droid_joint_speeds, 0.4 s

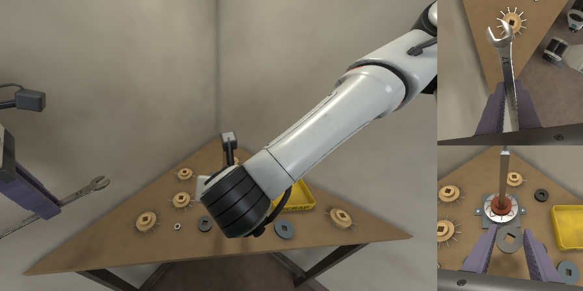R joints 117 15 -112 133 -111 88 132, 409 -83 145, 61 -15 -78, -24 -97 1, 44. L joints 138 64 -120 120 114 -93 -1, 359 290 221, 0 0 -100, -80 -60 0, 17. Torso joints 327. Base. Camera 154 -12 506, 76 -11 -64, -14 -99 0

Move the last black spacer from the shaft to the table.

[-0.58, -0.51, -0.39, -0.31, -0.26, 0.19, 0.84, 0.74, 0.00, 0.00, 0.00, 0.00, 0.00, 0.00, 0.00, 1.00, 0.000, 0.000, 0.000, 0.000]
